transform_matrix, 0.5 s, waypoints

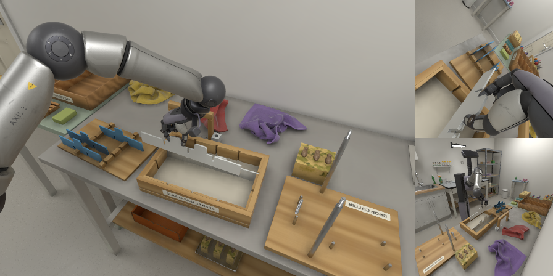R 292 -519 161, 2 2 -100, 61 79 3, 20, tips 13 16 105, 12 60 105, 5 38 53, -9 36 47. Base. Camera -239 -484 651, 71 -17 -68, -25 -97 -2
matrix: -0.795 0.607 0.022 0.292 0.607 0.795 0.015 -0.519 -0.008 0.026 -1.000 0.161; gripper: 0.020; thumb: 0.013 0.016 0.105; index: 0.012 0.060 0.105; middle: 0.005 0.038 0.053; ring: -0.009 0.036 0.047
base: 0.000 0.000 0.000

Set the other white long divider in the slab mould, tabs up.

matrix: -0.803 0.595 0.020 0.257 0.596 0.803 0.016 -0.545 -0.007 0.025 -1.000 0.140; gripper: 0.005; thumb: 0.013 0.027 0.103; index: 0.014 0.049 0.103
